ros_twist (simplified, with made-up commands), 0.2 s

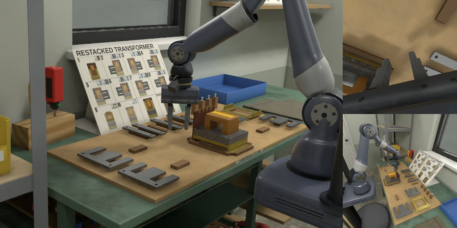R 454 132 958, -1 0 -100, 75 66 -1, 38. Base. Camera -356 1169 1375, 60 -75 -28, -77 -64 6

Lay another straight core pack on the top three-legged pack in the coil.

twist: {linear: {x: 0.081, y: -0.021, z: -0.005}, angular: {x: 0.04, y: -0.03, z: 0.71}}
gripper: {position: 0.038}
cmd_vel: {linear: {x: 0.000, y: 0.000}, angular: {z: 0.00}}
